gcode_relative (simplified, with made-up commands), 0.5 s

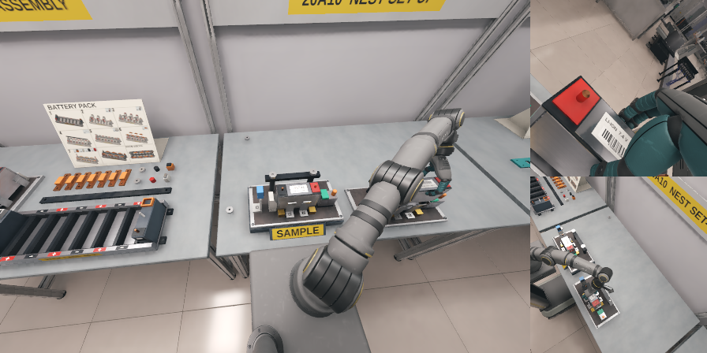R 306 -438 185, 1 2 -100, -100 0 -1, 46, tips 12 11 105, 17 69 105, 3 70 105. Base. Head -6 53. Camera 15 149 691, 60 -6 -80, -10 -100 0

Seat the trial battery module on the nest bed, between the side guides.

G91 G1 X1.0 Y0.3 Z-35.9 A0.0 B0.0 C0.0 S31.1
